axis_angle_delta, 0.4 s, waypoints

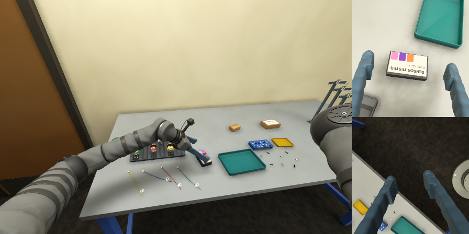R 432 -538 395, 9 -22 -97, -96 24 -14, 45. L 636 66 83, 43 -59 -68, -81 -58 0, 118. Camera 106 26 599, 81 25 -53, 30 -96 0

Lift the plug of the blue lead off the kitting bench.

right position: 10.4 7.4 7.5; rotation: -0.91 -0.30 -0.29 20.3
left position: 0.0 0.0 0.0
